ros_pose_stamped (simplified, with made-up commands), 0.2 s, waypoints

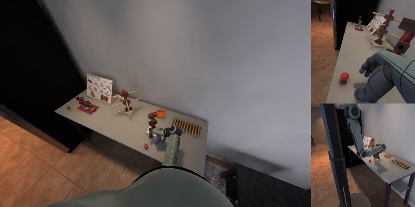R 468 202 102, -30 17 -94, 44 90 2, 47, tips 19 23 149, 31 90 150, 8 89 150, -14 48 79. Base. Head 23 46. Camera 104 32 968, 64 27 -72, 39 -92 0
pose: {position: {x: 0.4676, y: 0.2018, z: 0.1017}, orientation: {x: -0.221, y: -0.959, z: -0.050, w: 0.169}}
gripper: {position: 0.0475}
thumb: {thumb_x: 0.0192, thumb_y: 0.0229, thumb_z: 0.1489}
index: {index_x: 0.0312, index_y: 0.0896, index_z: 0.1502}
middle: {middle_x: 0.0085, middle_y: 0.0893, middle_z: 0.1497}
ring: {ring_x: -0.0135, ring_y: 0.0481, ring_z: 0.0795}
base: {forward: 0.0000, left: 0.0000, turn_left: 0.000}
head: {pan: 0.401, tilt: 0.800}

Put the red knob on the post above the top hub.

pose: {position: {x: 0.4520, y: 0.2196, z: 0.0816}, orientation: {x: -0.185, y: -0.967, z: -0.033, w: 0.170}}
thumb: {thumb_x: 0.0193, thumb_y: 0.0227, thumb_z: 0.1489}
index: {index_x: 0.0312, index_y: 0.0891, index_z: 0.1495}
ring: {ring_x: -0.0135, ring_y: 0.0480, ring_z: 0.0797}
base: {forward: 0.0000, left: -0.0002, turn_left: 0.000}
